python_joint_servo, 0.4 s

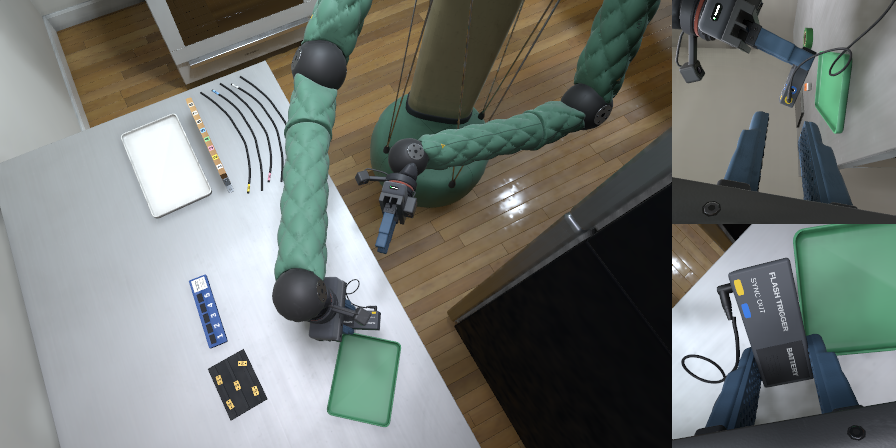R joints 52 15 -26 54 54 -96 98, 998 -201 80, -5 41 -91, 99 11 -1, 35. L joints 29 7 -57 91 -50 -54 -27, 839 -162 113, 99 -10 -6, -4 20 -98, 25. Torso joints 883. Camera 1158 -194 1002, -36 -8 -93, -21 98 0
right.servo_j([0.906, 0.255, -0.459, 0.937, 0.935, -1.679, 1.714])
right.gripper.move(0.035)
left.servo_j([0.498, 0.116, -0.992, 1.592, -0.879, -0.944, -0.472])
left.gripper.move(0.025)
torso.move(0.883)

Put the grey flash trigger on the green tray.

right.servo_j([1.060, 0.135, -0.641, 0.654, 0.683, -1.557, 1.764])
right.gripper.move(0.025)
left.servo_j([0.489, 0.118, -0.993, 1.628, -0.874, -0.965, -0.497])
